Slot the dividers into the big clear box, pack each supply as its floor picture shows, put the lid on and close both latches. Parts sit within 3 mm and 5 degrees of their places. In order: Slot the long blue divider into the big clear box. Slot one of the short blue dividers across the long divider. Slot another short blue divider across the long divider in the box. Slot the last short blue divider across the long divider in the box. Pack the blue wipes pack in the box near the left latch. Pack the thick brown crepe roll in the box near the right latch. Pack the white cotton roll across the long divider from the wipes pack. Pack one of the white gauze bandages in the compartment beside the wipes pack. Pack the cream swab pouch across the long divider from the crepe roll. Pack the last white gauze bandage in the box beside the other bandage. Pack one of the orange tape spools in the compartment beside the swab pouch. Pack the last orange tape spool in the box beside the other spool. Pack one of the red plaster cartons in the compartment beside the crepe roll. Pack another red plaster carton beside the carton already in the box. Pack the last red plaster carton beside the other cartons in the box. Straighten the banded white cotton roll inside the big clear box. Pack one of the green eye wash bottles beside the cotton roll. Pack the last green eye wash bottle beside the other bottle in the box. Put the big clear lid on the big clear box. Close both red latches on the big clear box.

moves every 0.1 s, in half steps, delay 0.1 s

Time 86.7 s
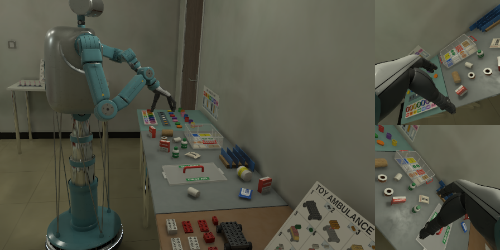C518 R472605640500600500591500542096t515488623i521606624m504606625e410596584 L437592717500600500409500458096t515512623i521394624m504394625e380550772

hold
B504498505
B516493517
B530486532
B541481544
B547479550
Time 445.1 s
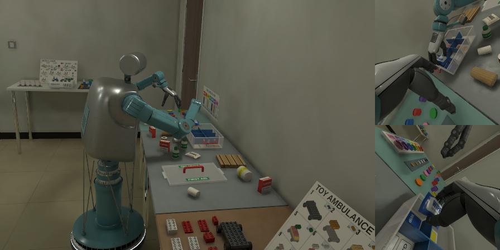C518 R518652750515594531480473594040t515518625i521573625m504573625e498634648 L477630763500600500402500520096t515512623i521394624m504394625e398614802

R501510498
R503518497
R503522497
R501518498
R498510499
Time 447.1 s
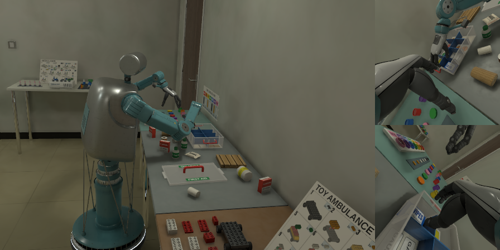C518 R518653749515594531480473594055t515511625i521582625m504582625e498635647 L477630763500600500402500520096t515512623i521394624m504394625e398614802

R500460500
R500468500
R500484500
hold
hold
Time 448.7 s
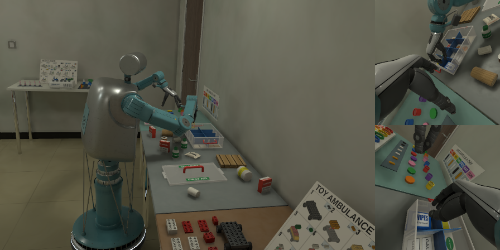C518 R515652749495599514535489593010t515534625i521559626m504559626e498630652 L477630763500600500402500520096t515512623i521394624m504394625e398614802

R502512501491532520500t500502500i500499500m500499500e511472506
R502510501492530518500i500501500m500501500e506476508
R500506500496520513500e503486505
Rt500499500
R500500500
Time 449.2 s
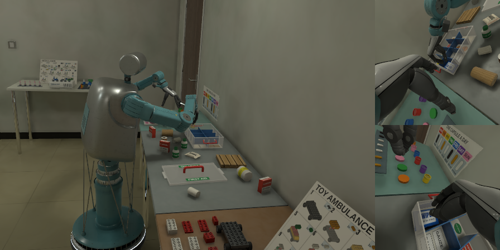C518 R515654749484598511555500584007t515536625i521558625m504559625e500625653 L477630763500600500402500520096t515512623i521394624m504394625e398614802

hold
R500504500
R498524499
R499546497
R499556497498500499500
R500554500
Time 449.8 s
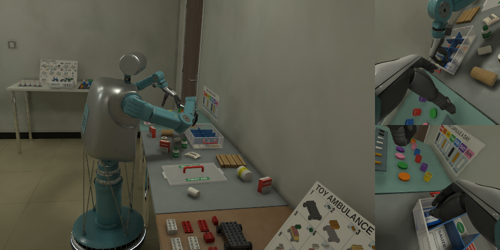C518 R515660749484598511555500584008t515535624i521558625m504559625e498629652 L477630763500600500402500520096t515512623i521394624m504394625e398614802

R500542500
R500528500
R500516500i500501501
R502506501500498500500
R509502499500486500500
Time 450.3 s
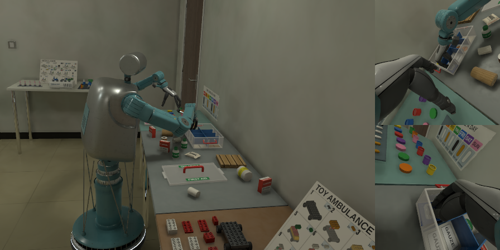C518 R515668749484598510554500584008t515535624i521558625m504558625e497632652 L477630763500600500402500520096t515512623i521394624m504394625e398614802

R517500499500478500500
R515500499500482500500m500500501
R506496500
R500484500
R500466500i500500499
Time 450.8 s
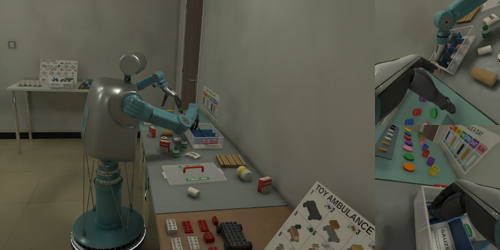C518 R517668748483598508544500590008t515535624i521558626m504558625e498630653 L477630763500600500402500520096t515512623i521394624m504394625e398614802

R500440500
R500422500
R498428499
R498448499i500500501
R500472500e508480501
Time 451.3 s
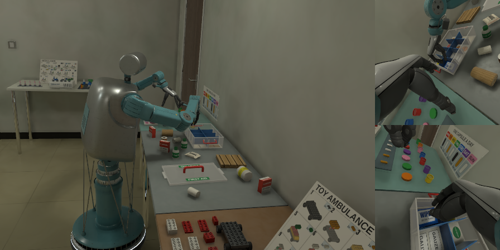C518 R517652748483598508544500590008t515535624i521558625m504558626e500622654 L477630763500600500402500520096t515512623i521394624m504394625e398614802

R500490500
R502498501
hold
R499502502500502500500
R494514500502514501500
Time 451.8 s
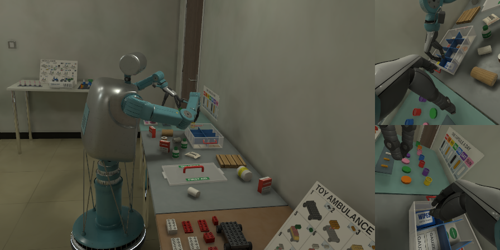C518 R517650748483598508545500590008t515535624i521558626m504558626e501621654 L477630763500600500402500520096t515512623i521394624m504394625e398614802

R490530499502524501500
R494548498500518500500
R498560499
R500562500
R500556500
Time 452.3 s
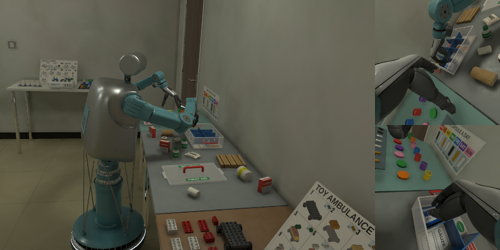C518 R516663748484598511554500584008t515535624i521558626m504558626e499628652 L477630763500600500402500520096t515512623i521394624m504394625e398614802

R500542500
R500530500
R500516500
R502504501500502500500
R506502502500510500500
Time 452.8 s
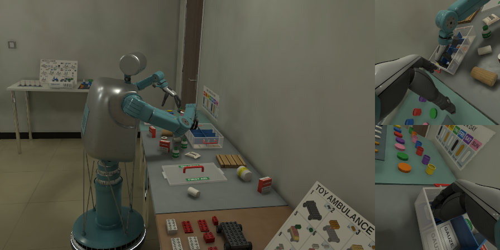C518 R516669748484598511555500584008t515535624i521558626m504558625e498631652 L477630763500600500402500520096t515512623i521394624m504394625e398614802

R511502504500518500500m500501500
hold
R504498501
R502484501500502500500
R500464500
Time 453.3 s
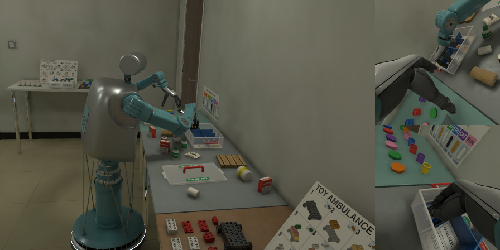C518 R518666749485598512562500578008t515535624i521558626m504558625e497631653 L477630763500600500402500520096t515512623i521394624m504394625e398614802

R499438502500500500500
R499422502e520450503
R500428500e523444499
R501448498e517458499
R500472500
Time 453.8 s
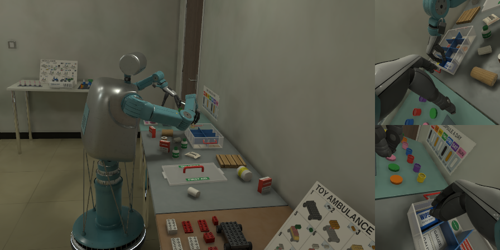C518 R518650749485598512562500579008t515535624i521558626m504559625e502621653 L477630763500600500402500520096t515512623i521394624m504394625e398614802

hold
hold
hold
B500497498
B500489492
B500478483
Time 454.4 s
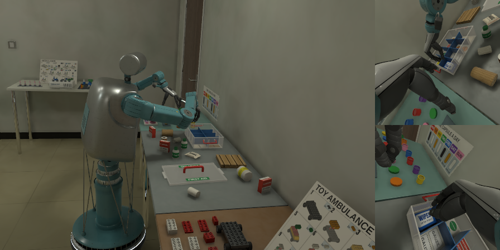C518 R518650748485598512562500578008t515535624i521558626m504559625e502620650 L478630763500600500402500521096t515512623i521394624m504394625e400614800

R502500494 B499467475
B498457467
B498448461
B497442456
B497438453
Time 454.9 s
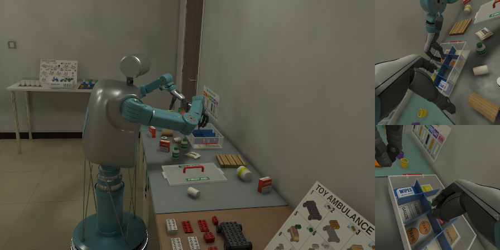C518 R537650705487598514572500569008t515535624i521558626m504559625e508620612 L499630725500600500406500534096t515512623i521394624m504394625e426614774

B497436451
B497436451
B496439453
B497443456
B498449461
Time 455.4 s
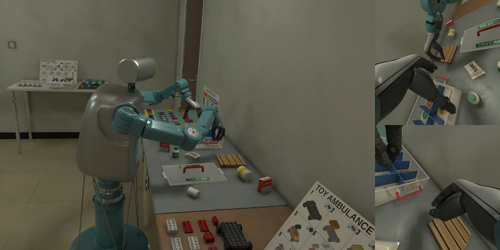C518 R552650650489598516583500556008t515535624i521558626m504559625e507620559 L518630676500600500413500549096t515512623i521394624m504394625e457614733

B498457467
B499467475
B499477483
B500489491
hold
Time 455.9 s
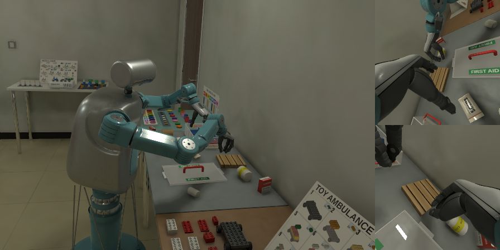C518 R556650615491598517588500547008t515535624i521558626m504559625e504620534 L525630644500600500418500558096t515512623i521394624m504394625e468614711

hold
hold
hold
hold
hold
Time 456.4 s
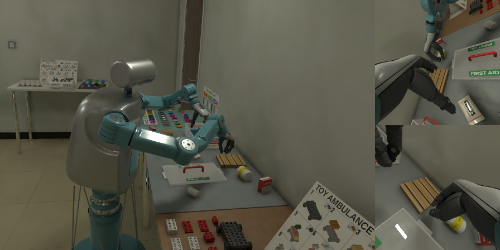C518 R557650616491598517588500547008t515535624i521558626m504559625e504620534 L525630645500600500418500558096t515512623i521394624m504394625e468614712

hold
Lm500502500
Li498500500m500519499
Li496500500m500544485
Li495500500m501555462
Lm502541456
Li498500500
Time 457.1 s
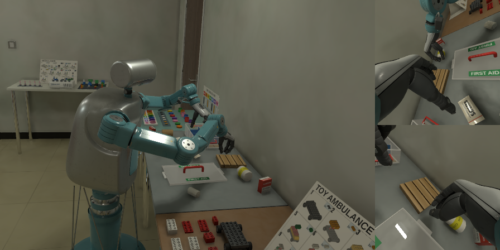C518 R557650616491598517588500547008t515535624i521558626m504559625e504620534 L525630645500600500418500558073t515512623i516395624m505452591e468614712

Lm501504487
Lm501502493
Li500501500m500500495
L499504515500498500500t500495501i500504501
L497510535503492499500i500504501
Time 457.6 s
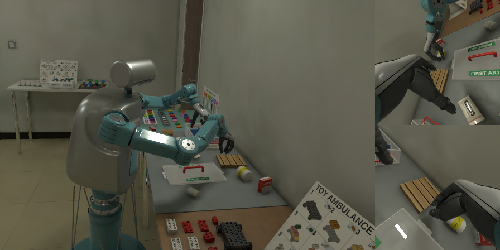C518 R557650616491598517588500547008t515535624i521558626m504559625e504620534 L525630645500600500418500558071t515512623i516396624m506457575e467614713

L490516560504486499500
L485520582504482499500
L480524592504480499500
L473526594507480498500
L466526594507480498500
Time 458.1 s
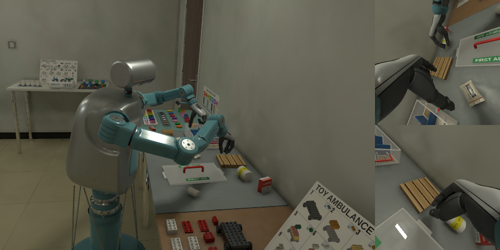C518 R557650616491598517588500547008t515535624i521558626m504559625e504620534 L522635665501600504411499545064t515507624i516399625m506456574e445603722

L463524593506478500500
L459524592506478500500e406400492
L458524589505478497500
L455522590505478497500
L451524589506478500500
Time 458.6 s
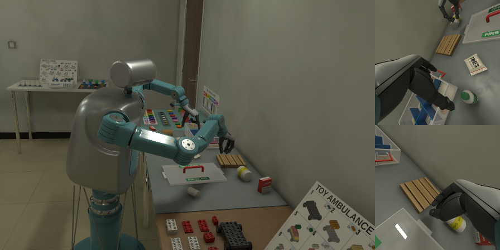C518 R557650616491598517588500547008t515535624i521558626m504559625e504620534 L511642689501600509404498527065t515507624i516399625m506456574e420578719

L448524586506478500500
L446522585507480498500
L443522582507480498500
L441522582506478500500
L440522579506478500500
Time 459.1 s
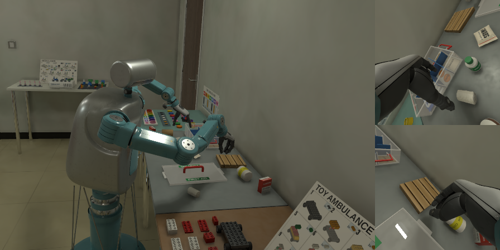C518 R556650616491598517588500547008t515535624i521558626m504559625e504620534 L496648712500599515400499507065t515507624i516399625m506456574e407568712

L438520578506478500500
L437520576506480500500e465494480
L437520569506480500500
L445516557504482499500
L459510541504488499500
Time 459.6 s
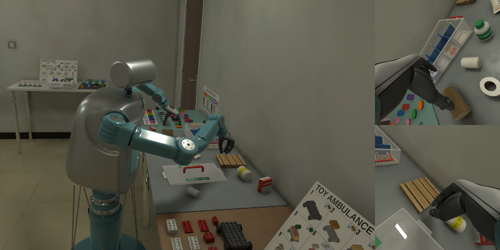C518 R557650616491598517588500547008t515535624i521558626m504559625e504620534 L478654733497598520401500487065t515507624i516399625m506456574e399565707

L475506523502494501500
hold
hold
L502502501
L501518498
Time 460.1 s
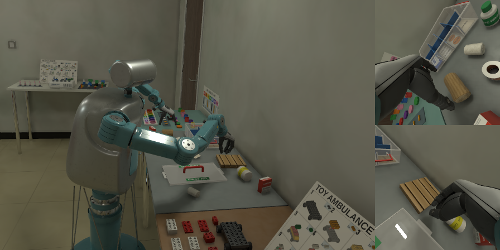C518 R557650616491598517588500547008t515535624i521558626m504559625e504620534 L475654736496598520401500484065t515507624i516399625m506456574e398565706

L499534497500498500500
L499540497
L500536500
L500530500
L501524498
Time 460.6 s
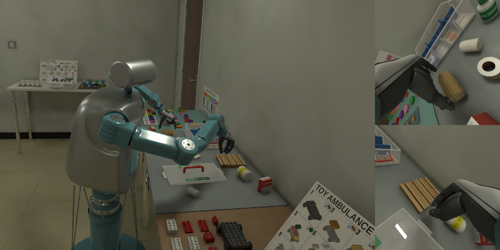C518 R557650616491598517588500547008t515535624i521558626m504559625e504620534 L475664736496598520401500483065t515507624i516399625m506456574e396574709

hold
L500504500
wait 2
Lt500496500i500505500
Lt500490500i500510500
Lt500487500i500513500
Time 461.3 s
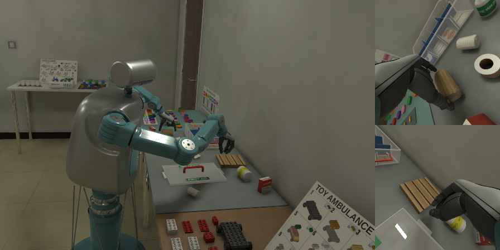C518 R557650616491598517588500547008t515535624i521558626m504559625e504620534 L475665736496598520401500483057t515503624i516405625m506456574e396576710

Lt500496501i500504501
Lt500494501i500506501m500500497
Lt500494500i500506500
Lm500500497
Lm500500497
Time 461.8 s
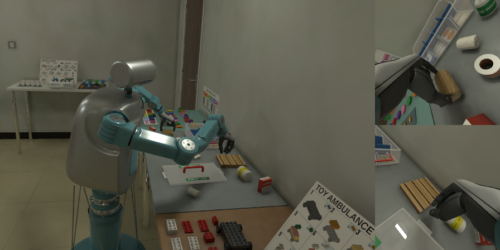C518 R557650616491598517588500547008t515535624i521558626m504559625e504620534 L475665736496598520401500483046t515495625i516412626m506456572e396576710

L500498500t500496500i500504500m500500497
L500484500t500495500
L503464499
L515442492i500504500e507458485
L532428485e511460487
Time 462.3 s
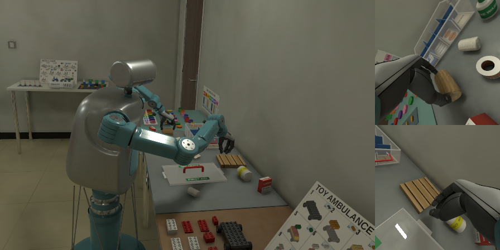C518 R557650616491598517588500547008t515535624i521558626m504559625e504620534 L476660736496598520401500483044t515493624i516413625m506456569e397570708

L554430476t500496500i500505500
L574440468500498500500
L587454462i500504500
L592464459t500497500i500503500
L594474458i500502500m500500501
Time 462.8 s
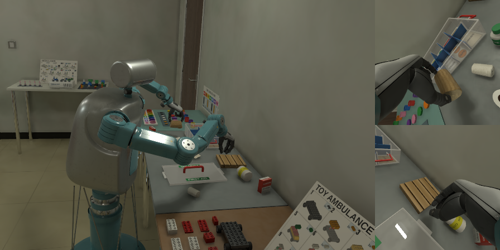C518 R557650616491598517588500547008t515535624i521558626m504559625e504620534 L493644728496598520402499482043t515493624i515415625m506456569e407569712

L596482458500498500500t500498500
L599490457m500500502
L599494457i500502500m500500502
L597496456501498498500m500500502
L597498456t500498500i500501500
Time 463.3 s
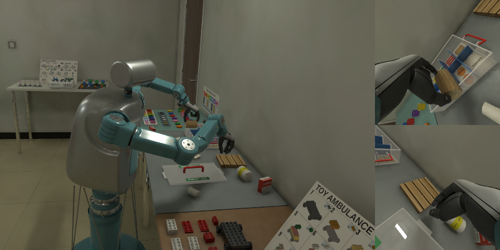C518 R557650616491598517588500547008t515535624i521558626m504559625e504620534 L519641716495598520402499481043t515493624i515414625m506456571e430587722

L599502457m500500501
L599506457m500500501e620618475
L595508456500498500500i500503500
L588506458t500497500i500504500
L568508466m500500499
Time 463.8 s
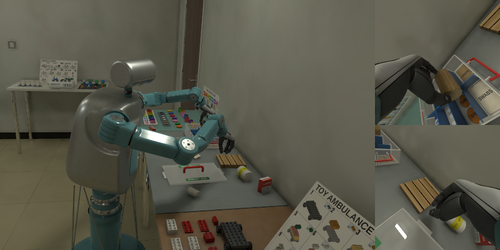C518 R557650616491598517588500547008t515535624i521558626m504559625e504620534 L545642705495598519402499479044t516493624i515413625m506456572e461615715

L548506476
L523504489i500502500
L508500496t500498500
hold
L500500500m500500501
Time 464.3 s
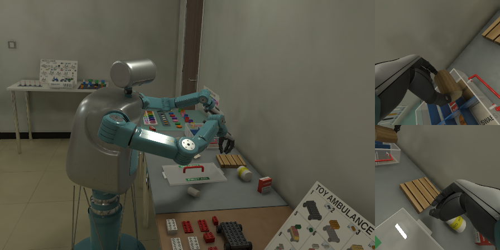C518 R556650616491598517588500547008t515535624i521558626m504559625e504620534 L553643701495598520402499479043t516493624i515414625m506456571e467617711

hold
hold
L499500502
hold
Li500502500
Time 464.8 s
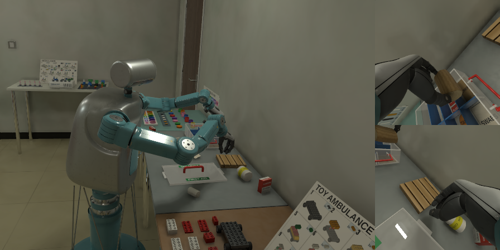C518 R557650616491598517588500547008t515535624i521558626m504559625e504620534 L553643701495598520402499479044t516493624i515414625m506456572e467617712

Lm500500501
hold
hold
L497514501
L496528501501500498500
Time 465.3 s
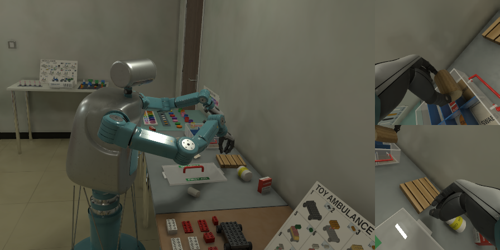C518 R557650616491598517588500547008t515535624i521558626m504559625e504620534 L553643702495598520402499479044t516493624i515413625m506456573e467618712

L498538499
L498540499
L500538500
L500532500501500498500
L498526499504500489500
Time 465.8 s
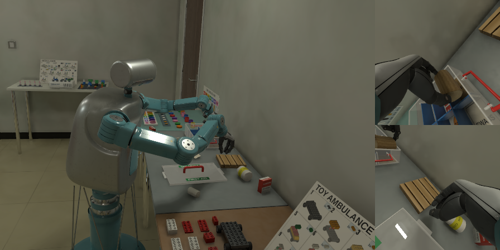C518 R557650616491598517588500547008t515535624i521558626m504559625e504620534 L553653702496598520402500479044t516493624i515413625m506456573e464621712

L496520499505498479500
L494514500505500472500
L494512498505500472500
L496506499504500482500
hold
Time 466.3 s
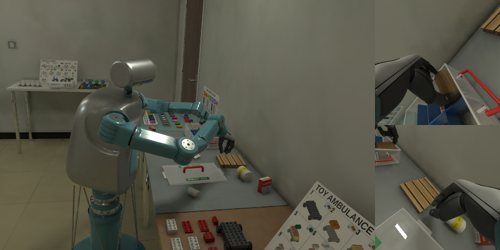C518 R556650616491598517588500547008t515535624i521558626m504559625e504620534 L553657701515596525404520479044t516494624i515413625m506456573e455621716

hold
hold
Lt499499500i500501500
Lt499503501i500497501
Lt500507500i500492500m500500501
Lt500507500i500492500
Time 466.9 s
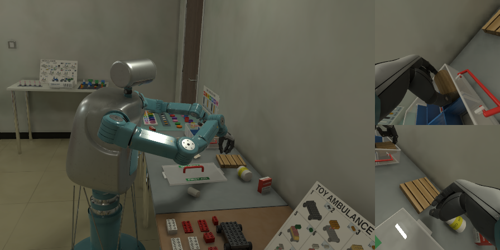C518 R557650616491598517588500547008t515535624i521558626m504559625e504620534 L553657702516595525405522480048t515497625i515411626m506456573e455621716

Lt500506500i500494500
L500502500t500503500
hold
hold
L500490500
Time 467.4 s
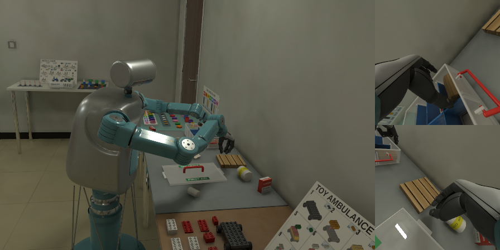C518 R557650616491598517588500547008t515535624i521558626m504559625e504620534 L553657702516595525405522479058t515503624i515403626m506456574e455621716

L500472500
L500458500
L500454500
L500464500
L500482500
